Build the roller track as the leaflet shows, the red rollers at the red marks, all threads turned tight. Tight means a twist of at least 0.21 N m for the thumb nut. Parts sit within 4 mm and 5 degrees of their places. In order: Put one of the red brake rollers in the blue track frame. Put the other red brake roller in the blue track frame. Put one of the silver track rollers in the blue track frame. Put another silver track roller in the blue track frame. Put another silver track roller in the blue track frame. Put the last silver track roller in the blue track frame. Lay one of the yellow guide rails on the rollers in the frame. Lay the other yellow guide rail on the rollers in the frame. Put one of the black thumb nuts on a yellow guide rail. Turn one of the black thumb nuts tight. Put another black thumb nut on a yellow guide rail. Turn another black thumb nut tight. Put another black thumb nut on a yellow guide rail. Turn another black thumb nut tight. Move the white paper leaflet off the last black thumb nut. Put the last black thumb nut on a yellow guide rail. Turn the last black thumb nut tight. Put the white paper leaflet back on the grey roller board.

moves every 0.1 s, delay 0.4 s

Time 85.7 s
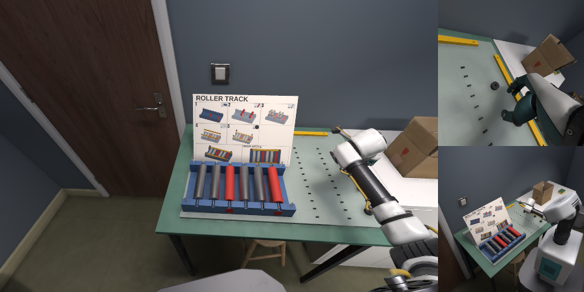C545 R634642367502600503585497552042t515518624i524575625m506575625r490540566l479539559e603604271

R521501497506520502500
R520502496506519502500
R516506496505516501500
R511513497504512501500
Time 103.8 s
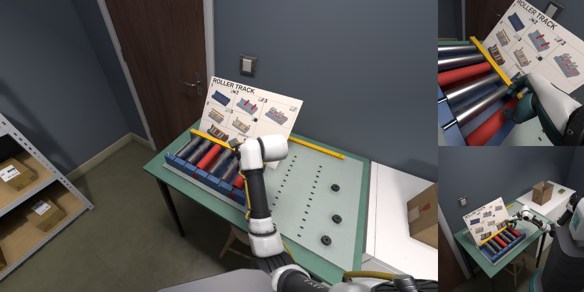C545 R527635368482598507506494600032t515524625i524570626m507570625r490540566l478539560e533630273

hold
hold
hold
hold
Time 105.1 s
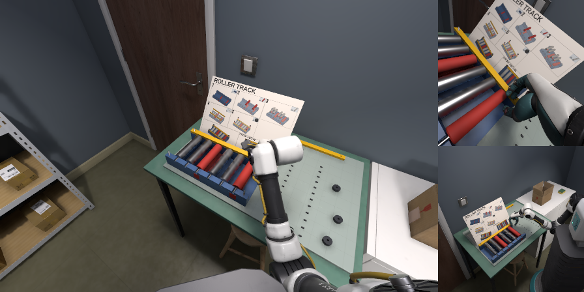C545 R543633365489599509514493599022t515529625i524565626m507565625r490540566l478539560e546631271

R550499525499509493500t500505500i500494500m500495500
R549502530499508495500t500505500i500493500m500495500
R546506532498507497500t500505500m500495500
R546509532498507499500t500505500m500495500
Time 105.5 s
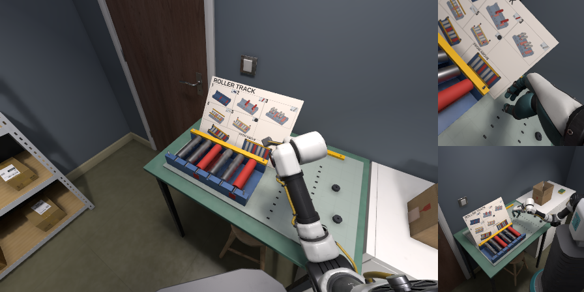C545 R566630365502600509526490596010t515534625i524558626m507560625r490540566l478539560e567628271

R546511531498507500500t500506498i499496498m500497499
R547514529498507502500t501516493i497492496m499493496r500500498l501500498
R549517527499506504500t503524489i496489495m499490494r500500497l501500497
R549519523499505506500t503520492i497491496m499491496
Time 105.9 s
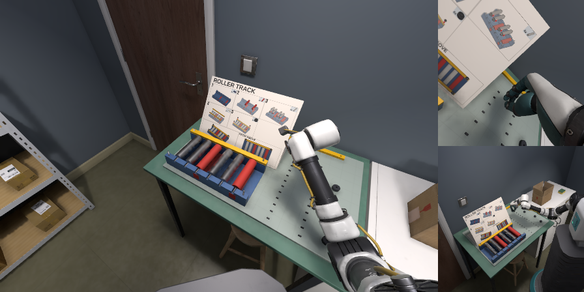C545 R586632377508599505537492593000t515540625i524551626m507554625r490540566l478539560e579620278

R550521517500505509500t502510497i499494498m499496498r500500497l501500497
R551522512502505512500t501501499i501498499m499500500r500500497
R552520504506504514500l500500498
R551514498510504515500t500501499r500500497l500501498
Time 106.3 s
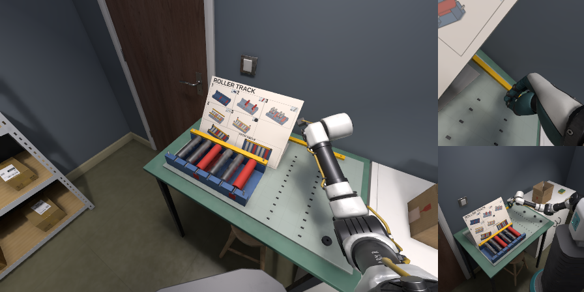C545 R607638389504600502545496589000t515545623i523550625m507551624r490540564l479539558e583612287

R545504493512504513500i500499500r500501498
R535496491512503509500
R520494493508501504500i499498500r500501500
Rl500500501
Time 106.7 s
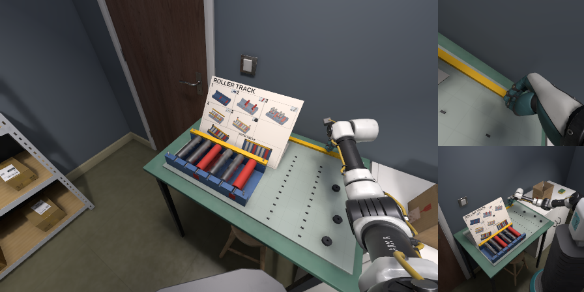C545 R627647393487599506551502586000t515543623i524551625m506552625r490540561l479539555e588602294

R497498499501500500500i499498499m500499500
Rr499501501
Rt501503499
R498501498
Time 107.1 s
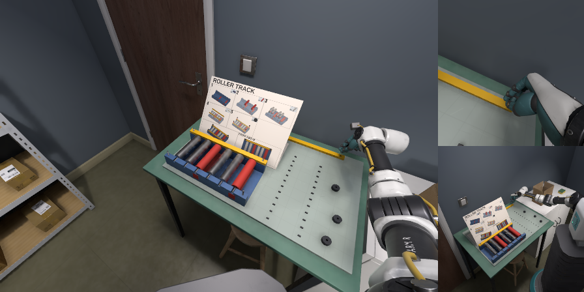C545 R639647392476595519554497584000t515543623i524551626m506552625r490541560l479540554e596596292

R497508499i499498499
R497512499
R497512499
R498509497
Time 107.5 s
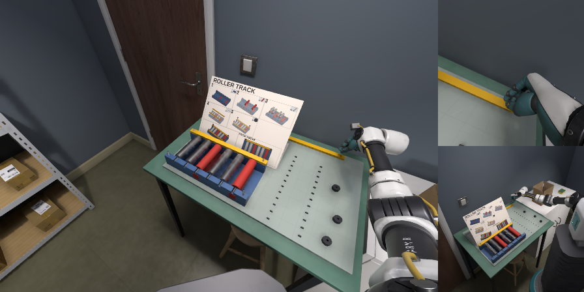C545 R640647392476595520554496584000t515543623i524551625m506552625r490541560l479540555e597596291

R500505496
R506502491t501503500
R513502486499500499500
R519501482
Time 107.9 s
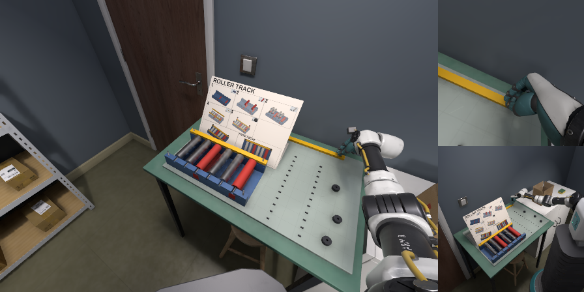C545 R639652392476595520554496584000t515543623i524551625m506552625r490541561l479540555e595596294

R522501479498501498500t502515494i498492497m500494497
R520498480t503526487i496485494m499488493r500500499
R516494483498500499500t504532482i495482492m498485491r500501497l500501498
R510486488t504530483i494483492m498485491
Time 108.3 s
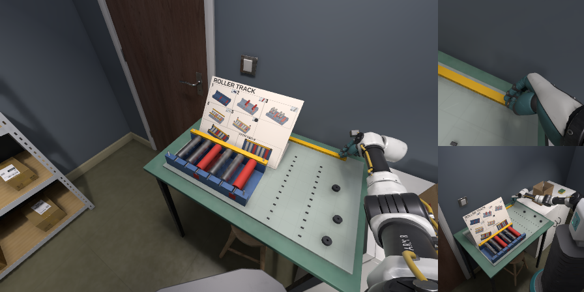C545 R643653389477595520554496584000t515543624i524551625m506551625r490541561l479540555e596596293

R503479494i494485493l500501498
R498481497i495484492r500501498l500501498
R496488498r500501498
Ri496483491m499487492
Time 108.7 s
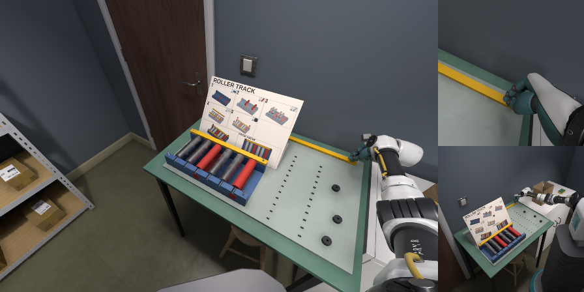C545 R650652383478596518554497584000t516547623i525549625m507550624r490542559l478541554e600594290

hold
Rt504520489i498486494m499490495r500501498l500501498
Rt502512493i500491496m499495497
Rt501503498i500496499m500499500r500501498
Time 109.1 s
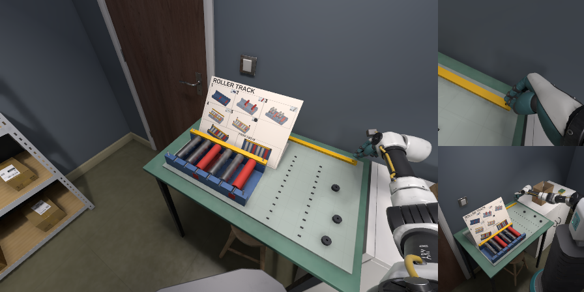C545 R651647383478596518554497584000t514548622i522551626m506550624r490543557l478542551e603593286

Rt500494501i500501500m503504502
R498497497i500501501r500499501l501499502
Rt499495501m501503501r500498503l501498503
Rt498496501i500499500m500503501r500498504l501498504
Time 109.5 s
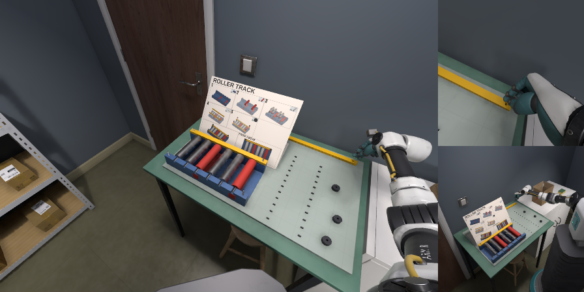C545 R651647382478596517554497584000t515551620i525548625m503548623r490544555l478543550e603593286

Rt498496501i499499500r500499504
Rt498496501l501499502
R496498500t498495501i500501500m499503502
R487497507501501501500t498490502i501506502m500508503r500500502l500500502
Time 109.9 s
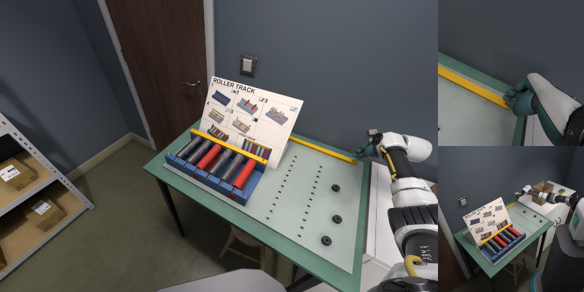C545 R651647382478596517554497584000t516548621i526551626m505549624r490542556l478542551e603594285

R476496517502501502500t498481502i502514502m499516503r500499504l500500502
R466495526503501502500t499476502i503521503m500522503r500499505l501498503
R458495532503502502500i501517501m500515500r500500503l501498503
R453494534501502500500i500512499r500500502l501499503
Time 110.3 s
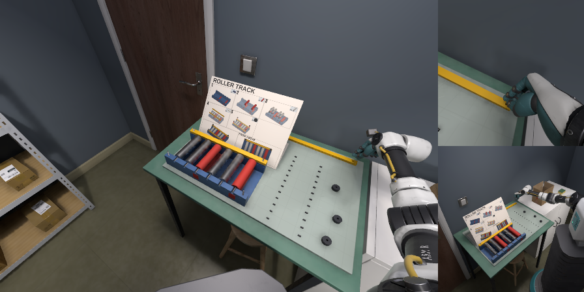C545 R650647383478596518554497584000t515547621i525550626m505549624r490542560l479540554e603594286

R451493533499501498500t501497501i498507499m501502499r500500502l500500502
R450493531497501494500i499504499
R452495527496501492500t501501501i499500499m501499500r500499501
R466505518497500493500i499498498
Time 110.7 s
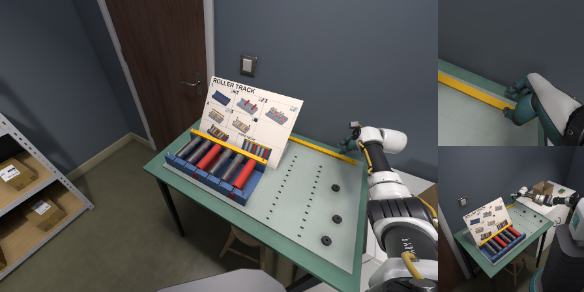C545 R636646394476595522556496583030t514524623i527567629m504570627r490541564l479539558e596597291

R481514508498500496500
R494512500499500498500m500500499
R498503498i499500499m501499499
R500498498
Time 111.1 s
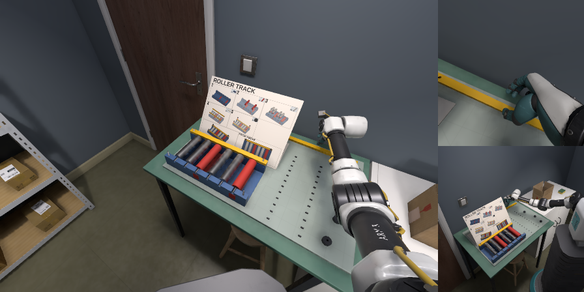C545 R617644407483597518557495582033t514523624i525571627m505571626r490540566l479539559e582599302

Rt500501501
hold
R499501498
R499508498
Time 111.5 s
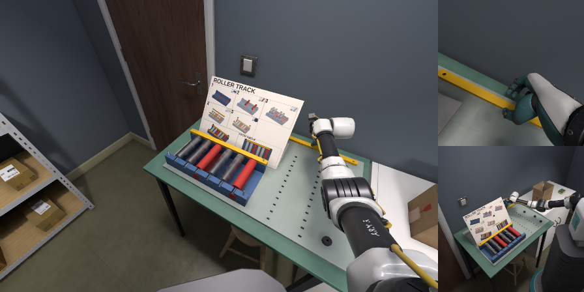C545 R615649408486598516557495582032t515523624i524570625m506570625r490540566l479539559e576598306

R500513498
R500515499
R499511499
hold
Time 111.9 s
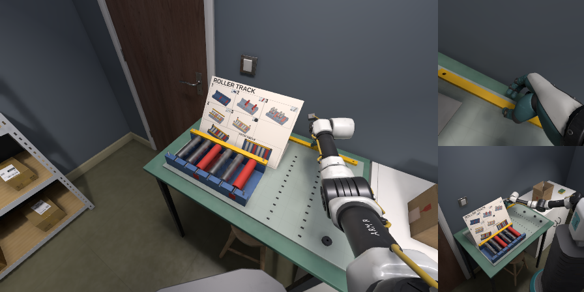C545 R615650408486598516557494582031t515524625i524570625m507569625r490540566l479539559e576598306

R498499497
hold
Rt501500499
Rt501507499i500496500m500494500
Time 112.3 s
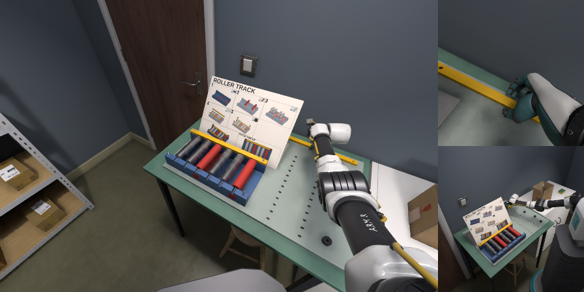C545 R615656409486598516557494582031t514524625i524570625m507569625r490540566l479539559e574596309

Rt500512500i500490501m500488500
Rt500511500i500490500
Rt500503500m500494500
Rt500504498i500498499m499497498
Rt501509497i499497499m499496498r500500498l500501499
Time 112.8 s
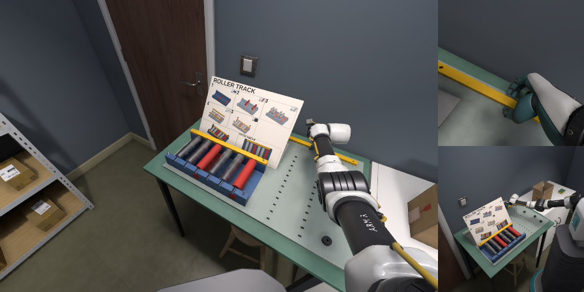C545 R615656409486598516557495582029t515525624i524569625m507568625r490540566l479539559e574596309

R498498497t501514496i499496498m499495497r500500497l501500497
R498490496t501512497
R498481494m500494497r500500497l501501497
R501473491m500494498r500500497l501500497
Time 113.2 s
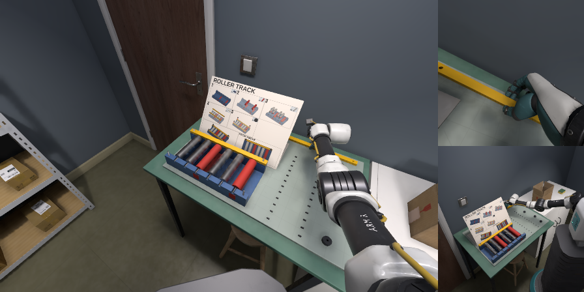C545 R615656409486598517557494582019t515529625i524563626m507563626r490540566l479539559e574596309

R505472487
R515478482r500500497l500500498
R524486479
R531492476
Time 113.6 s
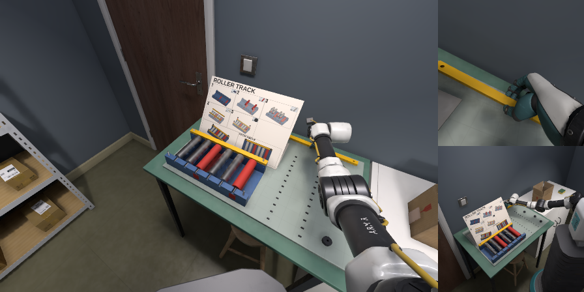C545 R615653408486598516557495582018t515530624i524563625m506563625r490540563l479539556e575598306

R533493475r500501498l500501498
R532494475
R530494477500500501500
R519493484498504504500r499501498l500501499
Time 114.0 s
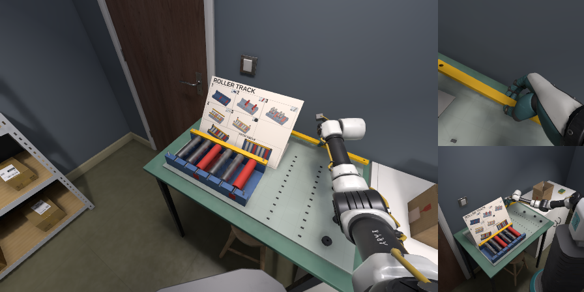C545 R621645402486598516557494582018t515530625i524563625m506563626r491540560l479540553e584602298

R506491493496509508500
R492490500494513511500
R483490503493515511500
R478489504492516510500r500502499
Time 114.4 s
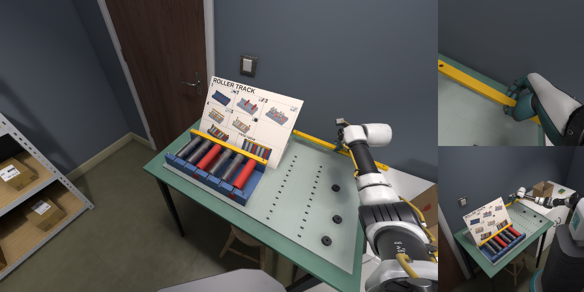C545 R634644392486598516557495582018t515530625i524563625m506563626r491541558l479540552e595600289

R477488502491516508500
R477487499491516506500
R478486497491517504500
R480486493492518501500
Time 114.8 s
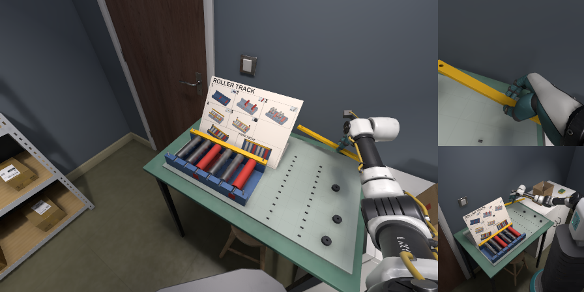C545 R634641391476596513567507574018t515530625i524563625m506563626r490541556l478541551e593598294

R482487489492519498500
R485489484494518495500
R489491481496517492500
R492493475498516488500
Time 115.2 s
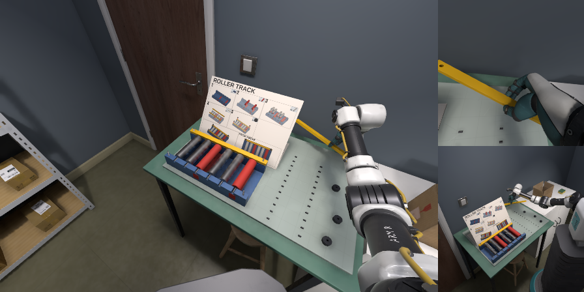C545 R624637392468594508582524552018t515530625i524563625m506563626r490543556l478541551e587596300

R493496471499514486500
R493498465502511484500
R491499459504507482500
R486500452505502482500
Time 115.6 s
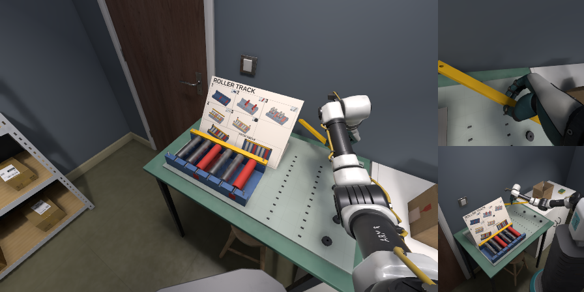C545 R618633387476597507594522526018t515530625i524563625m506563626r490543556l478541551e582600300

R482500447506497483500
R477498445505492485500
R473497445504488487500
R469495448503485490500
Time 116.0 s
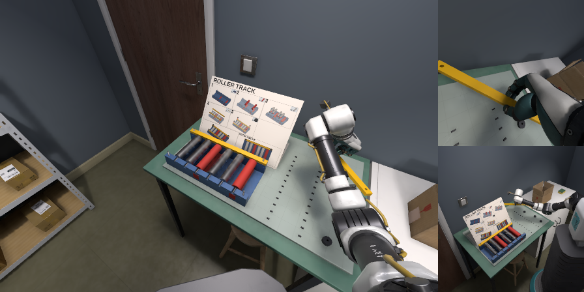C545 R616632373500599512599499510018t515530625i524563625m506563626r490543556l478541551e583611288

R466494451502482493500
R464492454500480496500
R462491458498479498500
R463491470496480500500
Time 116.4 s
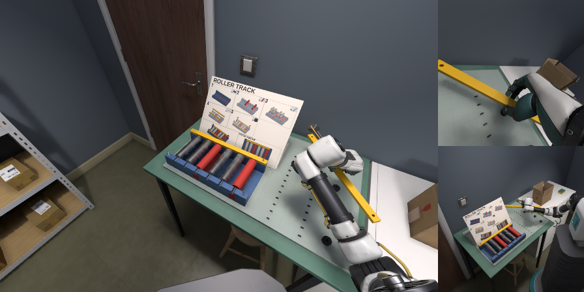C545 R608632352520596521595476518018t515530625i524563625m506563626r490543556l478541551e588621263

R463492485495480502500
R468496514494485504500
R473500540495491506500
R476500555495495508500
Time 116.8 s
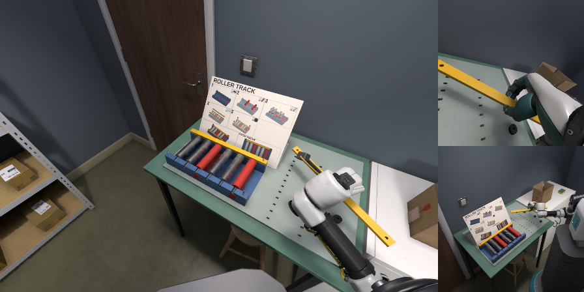C545 R597629336521594528587469537018t515530625i524563625m506563626r490543556l478541551e592620241

R477496556496496509500
R475490554497496509500
R473486550498496508500
R472482545498495508500
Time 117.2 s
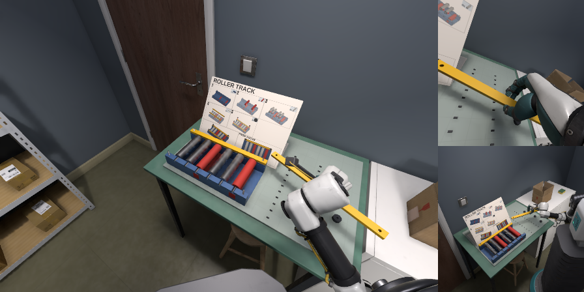C545 R582628337510596525577476559018t515530625i524563625m506563626r490543556l478541551e580628245

R474482537499495507500
R483487523
R493494508500499501500
R499497499
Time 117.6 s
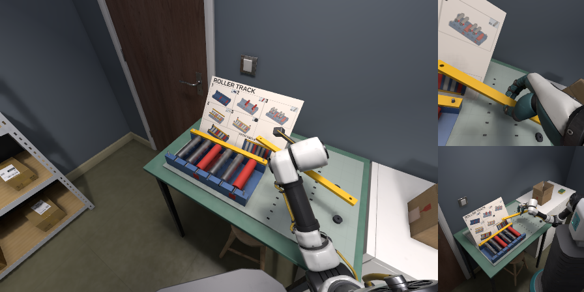C545 R572625359497598520576489564018t515530625i524563625m506563626r490543556l478541551e564630269

hold
hold
hold
hold
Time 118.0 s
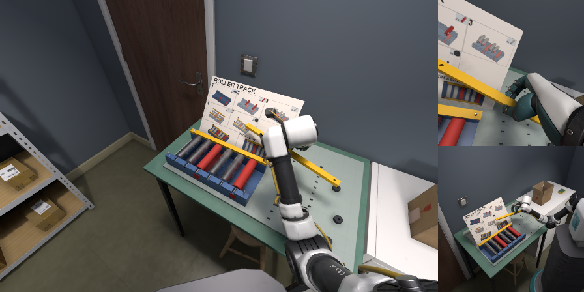C545 R565621369490598518573495568018t515530625i524563625m506563626r490543556l478541551e556626281

R499499500
hold
R500499499
hold
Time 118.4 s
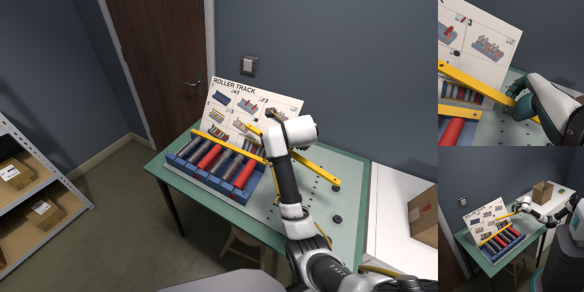C545 R565621369490598518573495568018t515530625i524563625m506563626r490543556l478541551e556626282

hold
hold
B499503503
B497511510
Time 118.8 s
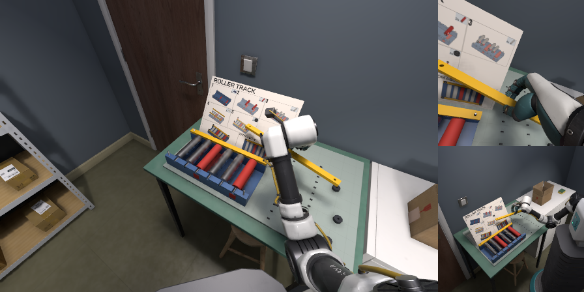C545 R565621369490598518573495568018t515530625i524563625m506563626r490543556l478541551e556626281

B494523521
B492534531
B489543540
B487549545
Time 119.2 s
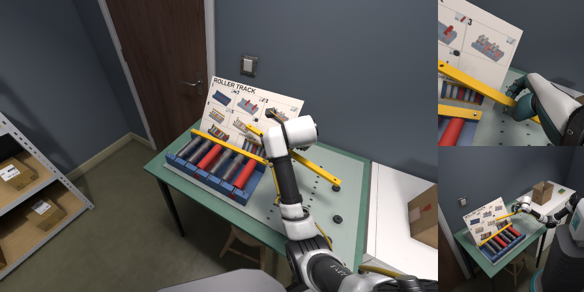C545 R565621369490598518573495568018t515530625i524563625m506563626r490543556l478541551e556626281

Rt500512497i499496499m500493497 B486552548
B486550546
B487546543
B489539537
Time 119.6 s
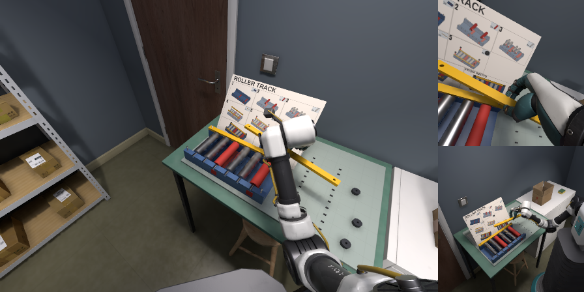C545 R564621369490598518573495568018t515530625i524563625m506563626r490543556l478541551e553626281

B493530528
B496518517
hold
R503500501500500501500
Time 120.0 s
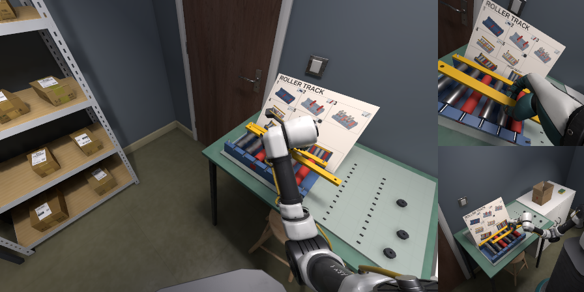C545 R566621369490598518573495568018t515530625i523563625m507563626r490543556l478541551e558626281

hold
hold
hold
R494496498
